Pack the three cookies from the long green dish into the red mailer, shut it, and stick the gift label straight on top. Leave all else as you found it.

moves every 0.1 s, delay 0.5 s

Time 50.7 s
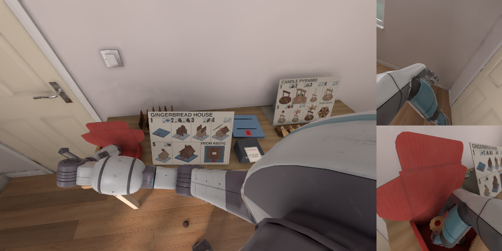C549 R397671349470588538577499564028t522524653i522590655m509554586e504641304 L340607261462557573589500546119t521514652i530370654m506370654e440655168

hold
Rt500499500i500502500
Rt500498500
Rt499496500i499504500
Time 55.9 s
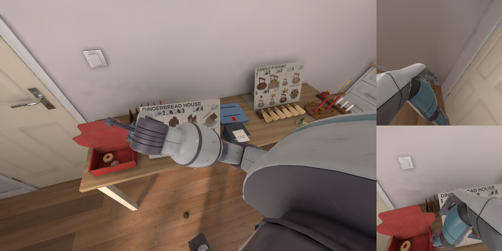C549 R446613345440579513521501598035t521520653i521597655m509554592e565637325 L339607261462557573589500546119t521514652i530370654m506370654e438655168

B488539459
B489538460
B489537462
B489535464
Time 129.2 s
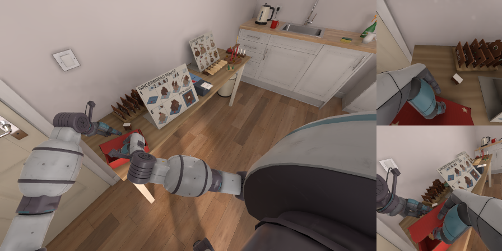C549 R425641345423560521526500597013t521534653i523582655m509555593e566651301 L399654374560576524578450463014t521466653i523418655m509445593e392626238

R500505499500502500500 L501501499502500501500
R500512498500505500500 L502503497504500503500
R499517497500507500500 L503504495505500504500t499501500
R498516498500508500500i499502501e489507485 L503504495505500504500
R496515501500509500500e486506486 L503504496505500504500t498502500
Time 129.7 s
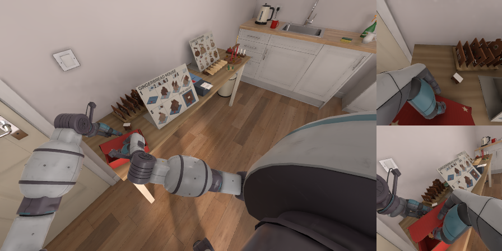C549 R425641345423560521526500597013t521534653i523581655m509555593e566651300 L400655373560576525578450463014t522465653i523418655m509445593e392627237

R495515503500510500500i499502501e483506485 L502504497506501505500t497503500
R494514504500510500500e481505486 L502504497505501504500t496503500
R494512504500509500500i499504500 L503504496504500503500
R494509505500508500500 L503503496504500504500t495503500
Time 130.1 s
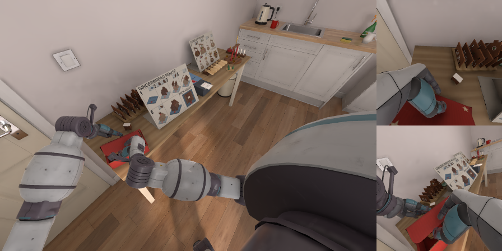C549 R425645345424560525531500595013t521534653i523581654m509555593e565653296 L400655373557577528580455461013t523465654i523418655m509445593e392629233

R495509504500507499500 L504502495504501505500t494504500
R497509502500505499500i499505501 L505502494505501506500
R499509500i499506501 L505502493507501507500t493505501
R501511499500501500500i499506501 L506504491508501508500t493506501
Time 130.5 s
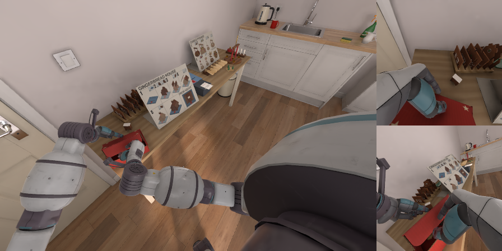C549 R423651346428560535544500590013t521534653i523580655m509555593e558656290 L401656372553578533582463457013t524465653i523418655m509445593e392631228

R502511498 L507505490509501508500t493507501
R503510497i499506501 L507507490510501509500t492508501
R504507496e507500500 L507508490510500509500
R507504494501496502500i499504501 L506507491508500507500t491509501
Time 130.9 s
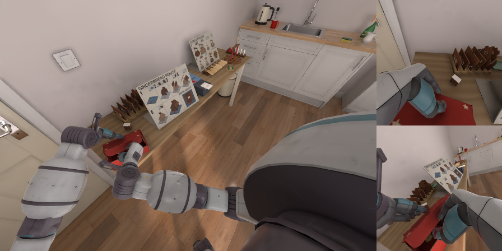C549 R422655347432560542552500585013t521534653i523580654m509555593e552657286 L402656370548579539584471455011t524463653i523418655m509445593e393633224

R512500491502490503500i499503501 L505506494505500505500
R518497490502490503500 L504506496504500505500t490510501
R522493491i499501500 L504507496504500505500
R527491497i500499500e529495503 L503507495504500505500t493508500
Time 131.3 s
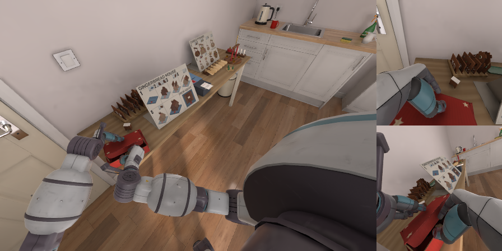C549 R423660345433561542553500585014t521534653i523583655m509555593e554658283 L404656367539578549586487451011t524463653i523418655m509445593e396637215

R531488504i500497499e532492508 L502506495505500504500t496504500e504504488
R524491506i500497499 L502504497504500503500t497502500e502502491
R511496503 Lt498501500e502501496
Ri500499500 Lt499501500
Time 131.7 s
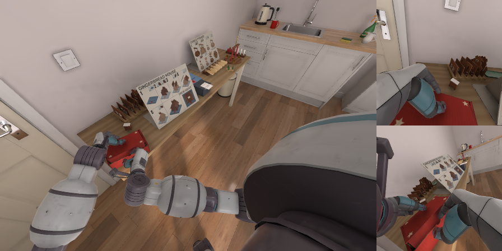C549 R427660341427558537545500589015t521534653i522585656m509555593e565656285 L405657365532576556587499451014t521466653i523418655m509445593e399640208

R499500500i500499500 Lt500501500
Lt501500500
L500504500501500502500t500499500
L501505499503500503500t500499500
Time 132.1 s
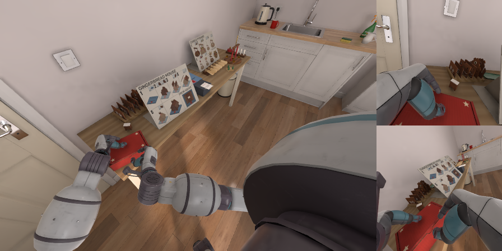C549 R439656341426557536544500590014t521534653i523583655m509555593e577654287 L406658364528574560587507451018t517470654i523418655m509445593e400642204

L502505499503500504500t500498500
L501504499503500504500t500498500
L500504500503500503500
L500505500503499503500t500498500
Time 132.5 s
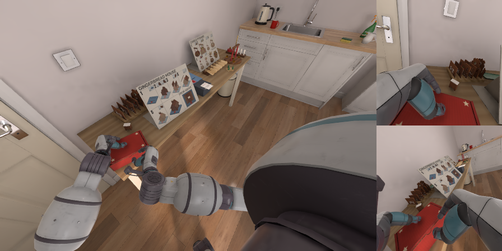C549 R439656341426557536544500590014t521534653i523582655m509555593e578654287 L406659363528574561587507451018t519469653i523418655m509445593e401642204

hold
hold
hold
L499503501
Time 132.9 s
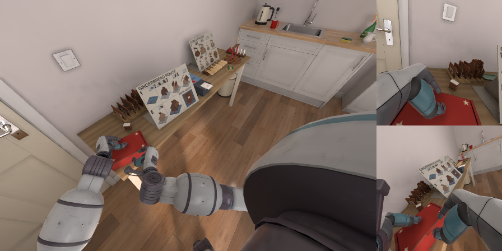C549 R439656341426557536544500590014t521534653i523582655m509555593e577654287 L407659363525573563586513451016t520467653i523418655m509445593e403643202

Lt499499499
hold
L500503501t498499499
hold
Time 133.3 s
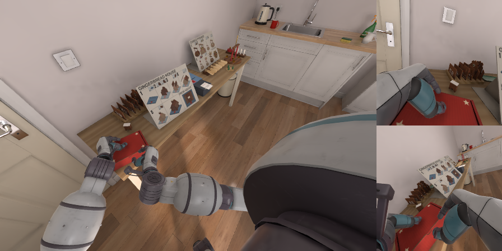C549 R439656341426557536544500590014t521534653i523582655m509555593e577654287 L407660363523572565586516452014t522466654i523418655m509445593e404644201

hold
R504496505501501501500 L499495500
R509489511503501502500 L498485500
R517480519507503506500 L490478496500503501500t499501501
R523474526510505509500e523492507 L479479491500507501500t501501501
R526470529514506512500e526490508 L467483485500510500500
R527467532517507514500e525490505 L460487482499513500500
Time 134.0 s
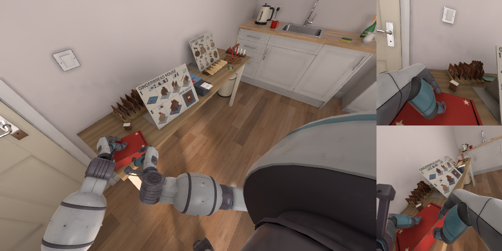C549 R439656341426557536544500590014t521534653i523582655m509555593e577654287 L407660363523572565586516452014t522465653i523418655m509445593e405645201

R527469531516507513500e521492503 L457488481499514500500
R525471529514506512500e517493505 L457488480500514500500
R520477524510504509500e512494505 L461484477500510499500
R514482518506503505500e508495505 L466476475501506498500
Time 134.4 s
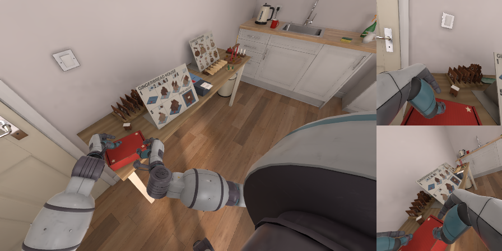C549 R447646351424545546549494587014t521534653i523582655m509555593e583652288 L401652360526572564583517447014t521466653i523418655m509445593e398640199

R508490509503502503500e503497503 L477468472503499498500
R503496503 L488464470504492497500
R501500500 L498462471505488497500
L501461473505487497500e511506473
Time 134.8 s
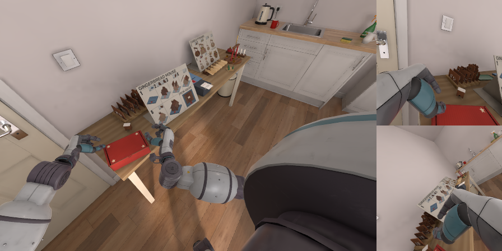C549 R458631363422520559558486580014t521534653i523582655m509555593e593647291 L385646352537573557571518432014t521466653i523418655m509445593e377622189

L501468478504489498500
L500476485503492499500
L500488492502495499500
hold
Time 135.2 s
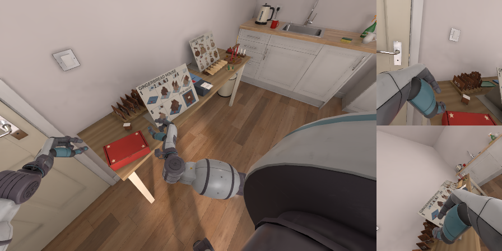C549 R461628367423515561560485579014t521534653i523582655m509555593e596646293 L377632340536569562575518436014t521466653i523418655m509445593e369610176

L500500499
hold
hold
hold
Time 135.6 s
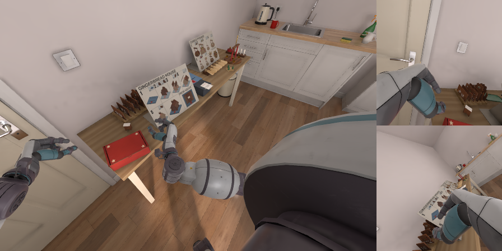C549 R461628367423515562560485579014t521534653i523582655m509555593e595646293 L377619332529565571583520449014t521466653i523418655m509445593e373613167

hold
R501500499
hold
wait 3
B500498501
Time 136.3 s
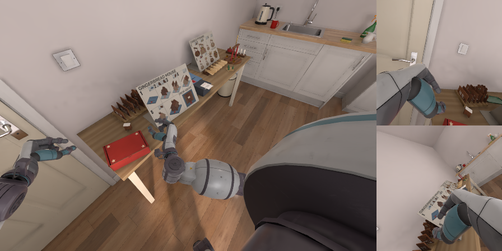C549 R461628367423515562560485579014t521534653i523582655m509555593e595646292 L377619332528564571584519449014t521466653i523418655m509445593e374613167

B500495501
B501492502
R501500501 B501489503
B501485504
L500500501 B501482505
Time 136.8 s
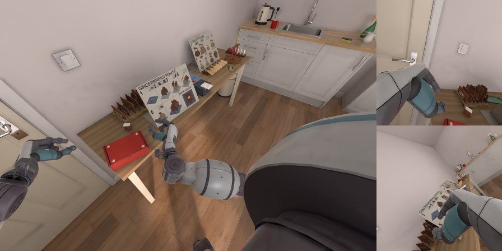C549 R461628367423515562560485579014t521534653i523582655m509555593e596646292 L377619332528564571584519449014t521466653i523418655m509445593e374613167

B502480506
B502478507
B502475507
B502472508
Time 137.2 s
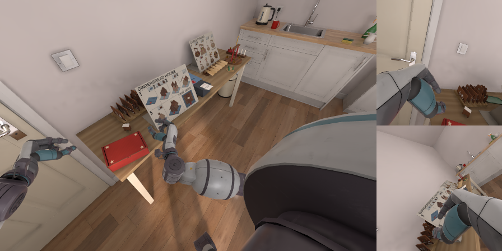C549 R461628367423515562560485579014t521534653i523582655m509555593e595646292 L377619332528564571584519449014t521466653i523418655m509445593e373613166

B502470508
B502468509
B503466510
B503465510
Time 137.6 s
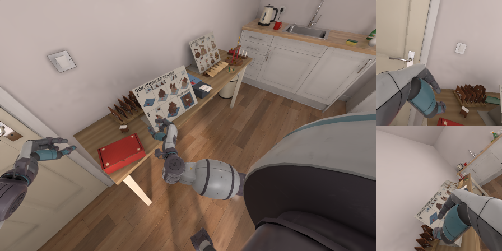C549 R461628367423515562560485579014t521534653i523582655m509555593e595646292 L376619332528564571584519449014t521466653i523418655m509445593e374613167

B503464510
B503462511
B503461511
B503460511
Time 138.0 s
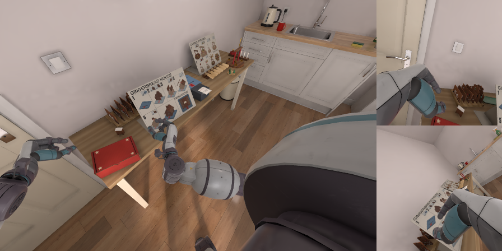C549 R461628367423515562560485579014t521534653i523582655m509555593e595646292 L376619332528564571584519449014t521466653i523418655m509445593e374613167

B504460511
B504459512
B503459512
B503460512
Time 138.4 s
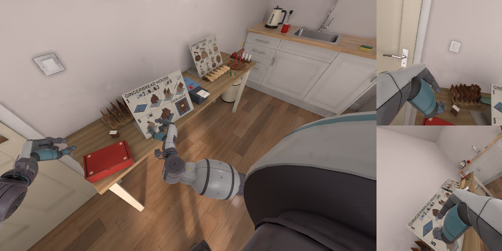C549 R461628367423515562560485579014t521534653i523582655m509555593e594646291 L377619332528564571584519449014t521466653i523418655m509445593e372613166

B503461511
B503461511
B503462511
B503463511
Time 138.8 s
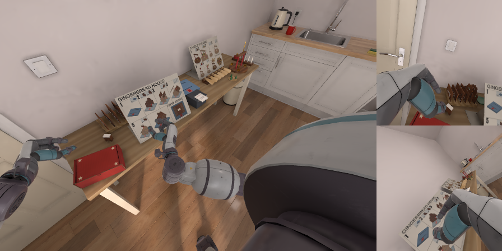C549 R461628367423515562560485579014t521534653i523582655m509555593e594646291 L377619332528564571584519449014t521466653i523418655m509445593e372613166

B503465510
B503466509
B503468509
B502470509
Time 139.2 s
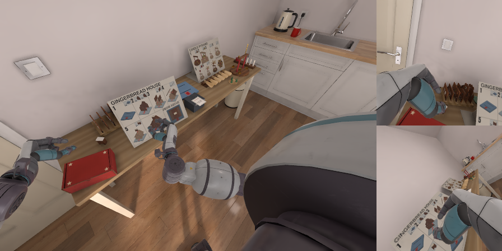C549 R461628367423515562560485579014t521534653i523582655m509555593e594646291 L376619332528564571584519449014t521466653i523418655m509445593e372613166

B502473508
B502475507
B502477506
B501480505
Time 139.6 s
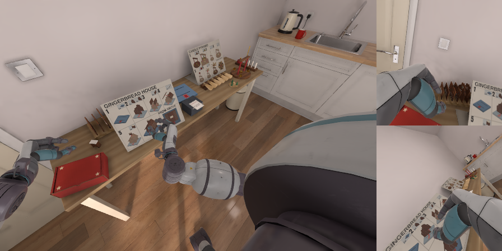C549 R461628367423515562560485579014t521534653i523582655m509555593e594646291 L376619332528564571584519449014t521466653i523418655m509445593e372613166

B501483505
B501486504
B501489503
B501492502
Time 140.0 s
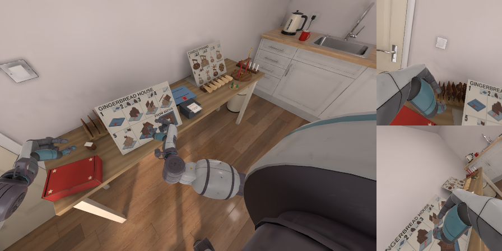C549 R461628367423515562560485579014t521534653i523582655m509555593e594646291 L376619332528564571584519449014t521466653i523418655m509445593e372613166

B501495502
hold
hold
hold
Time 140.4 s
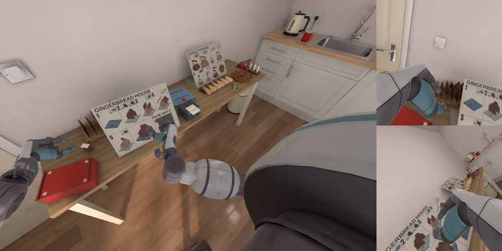C549 R461628367423515562560485579014t521534653i523582655m509555593e595646292 L376619332528564571584520449014t521466653i523418655m509445593e373613166

hold
hold
hold
Rt500498501i500503501m500500501
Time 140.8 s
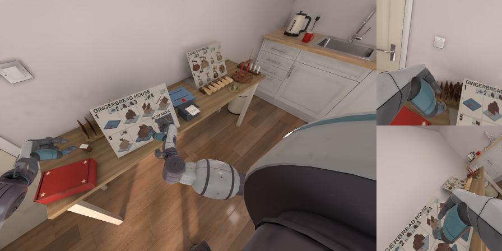C549 R461628367423515562560485579014t521534653i523582655m509555593e595646292 L376619332528564571584519449014t521466653i523418655m509445593e373613166

Rt500487503i500516503m499499514
Rt500471502i501528502m497517541
Rt501464500i504537499m496554557
Rt500466497i506532496m498565544
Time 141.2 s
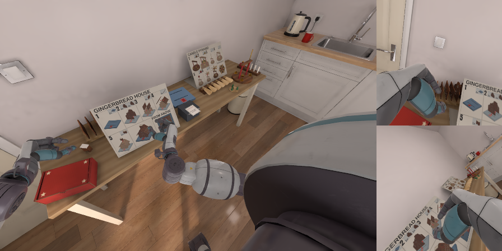C549 R461628367423515562560485579014t521534653i523582655m509555593e595646292 L376619332528564571584519449014t521466653i523418655m509445593e374613167

Rt500478496i506520496m500553519
Rm501530502
Rm500515500
Rt500499500i500499501m500501500
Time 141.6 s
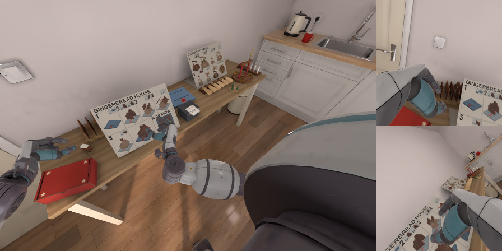C549 R461628367423515562560485579047t521515656i523604658m507560623e595646292 L376619332528564571584519449014t521466653i523418655m509445593e374613167

R505501504501499498500t500503501i500496501m500492500
R514503510502498495500t500507502i500493501m500489500
R524505518504497491500t500510501i500491500m500490499e532478517
R532506524507496488500t500511501i500490500m500490500e542467524
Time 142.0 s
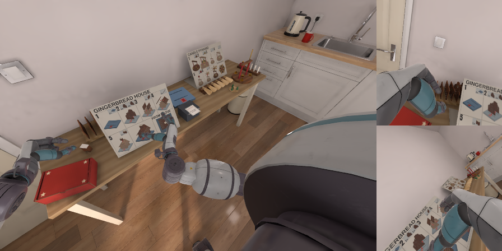C549 R461628367423515562560485579119t521487652i530629654m506626655e595646292 L376619332528564571584519449014t521466653i523418655m509445593e374613167

R537507528509494483500t500510500i500490500m500490500e549456530
R539508530510493479500t500510499i500490500m500489500e552447532
R539507530511492476500t500509500i500489500m500489500e550441533
R539506530512491475500t500510500i500489500m500489500e545436532
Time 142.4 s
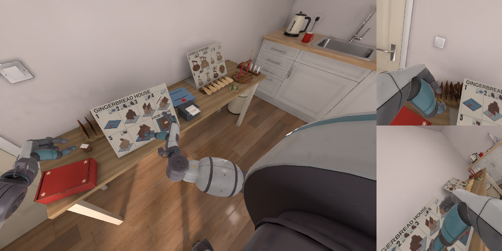C549 R465629370422518561557480579110t521491653i530623655m506619655e599644294 L377619332528564571584519449014t521466653i523418655m509445593e374613167

R538508529513491475500t500510500i500489500m500489500e539435529
R537506529513491475500t500510500i500489500m500489500e532435527
R537507528512492475500t500509500i500489500m500489500e526436524
R537507528512492475500t500510500i500489500m500489500e521437522
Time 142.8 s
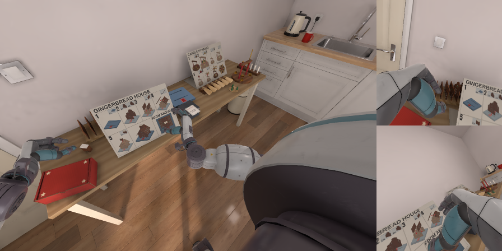C549 R480632382424530557542456579083t522505653i530610655m506606655e618627306 L376619332528564571584519449014t521466653i523418655m509445593e373613167

R537506529512491475500t500510500i500489500m500495500
R538509529511492476500t500510500i500495500m500495500
R537507528510493479500t500510500i500495500
R535507526508494483500t500502499i500497499m500497499
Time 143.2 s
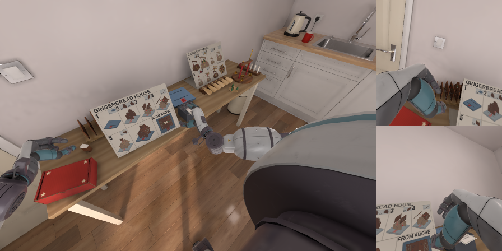C549 R496636394431547555510431572057t522516653i530596655m506592655e635599318 L376619332528564571584519449014t521466653i523418655m509445593e373613167

R529506522506496487500t500500499i500498500m500499500
R522505517504497491500t500502500
R513503510502498495500t500503500i500499500
R505501504t500507499i500497499m500498499
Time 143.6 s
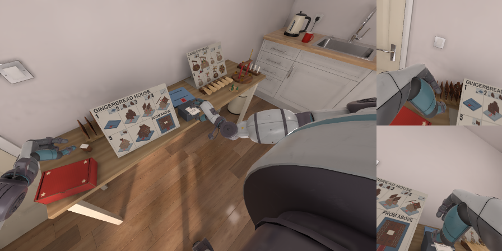C549 R513639406444560557476422558036t522528654i529585655m506584655e643574326 L376619332528564571584519449014t521466653i523418655m509445593e374613167

Rt500501500i501500500m500500499
Ri500501500m500501500
Rt500499501
hold
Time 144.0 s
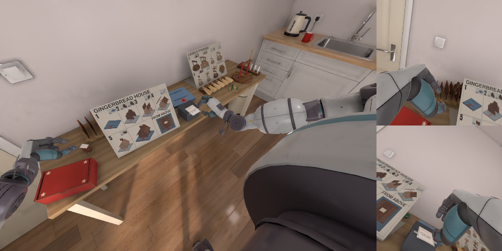C549 R524642415451564559459423550031t522531653i529583655m506582655e644561329 L376619332528564571584519449014t521466653i523418655m509445593e374613167

R500502500
R499512501
R497523502500501500500
R496532502
R495534504
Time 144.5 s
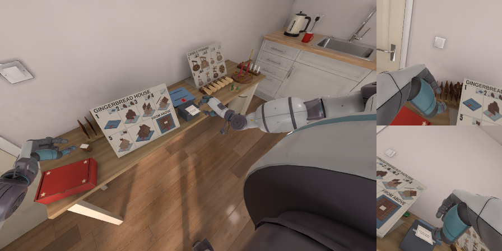C549 R525642415451565559459424550028t521533653i530582654m506582654e644560329 L376619332528564571584519449014t521466653i523418655m509445593e374613167

R494530507e491536494
R491523510e489530497
R488513513e489524500
R487505515
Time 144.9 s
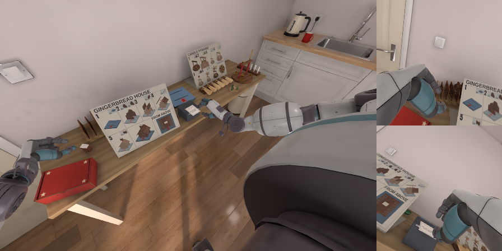C549 R524648416451565559459424550028t522534653i529582654m506583654e644567328 L376619332528564571584519449014t521466653i523418655m509445593e374613167

R488502514
R489498513t500503500i500499500m500498500
R494499508t500506500i500496500m500495500
hold
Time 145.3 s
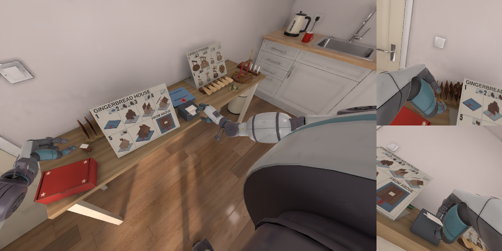C549 R521660419451564559459423550028t522534653i529582654m506583654e640582325 L376619332528564571584520449014t521466653i523418655m509445593e373613167

R501499499t500505500i500496500m500495500
R501498498t500505500i500496500m500495500
R501497499t500505500i500496500m500495500
R501496499t500505500i500496500m500495500
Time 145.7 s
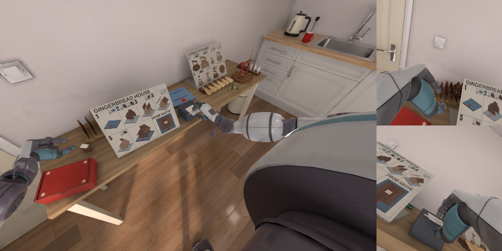C549 R516660425452565559459424550026t522535653i529582654m506582654e636589326 L377619332528564571584519449014t521466653i523418655m509445593e374613167

Rt500505500i500496500m500495500
R501497499t500505500i500496500m500495500
Rt499505500i500496500m500495500
Rt499505500i500496500m500495500
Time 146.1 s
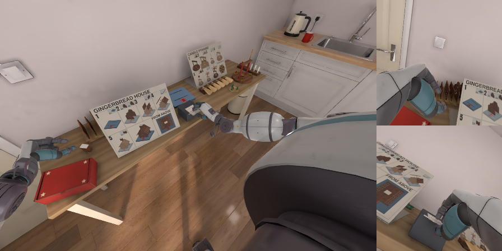C549 R516660425452565559459424550013t522542654i529577654m506575655e636589326 L377619332528564571584519449014t521466653i523418655m509445593e374613167

Rt499501499i500496500m500499499
R499499501t500500499i500495500m500500499
R498493502t500502499i500497500m500498499
R498486503t501508498i500499499m500496499
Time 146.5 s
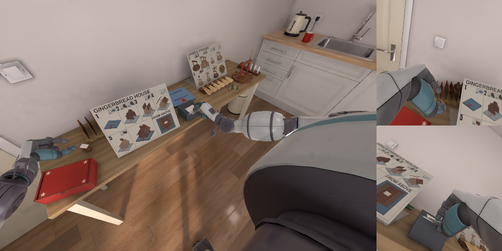C549 R517658424452565559459424550002t522548654i529572654m506569655e637588326 L377619332528564571584519449014t521466653i523418655m509445593e374613167

R498481504t501513497i500497498m500495499
R497480504t501515496i500494497m500496498
R496479504t500511497i500494498
R496477504t500507498i500494498
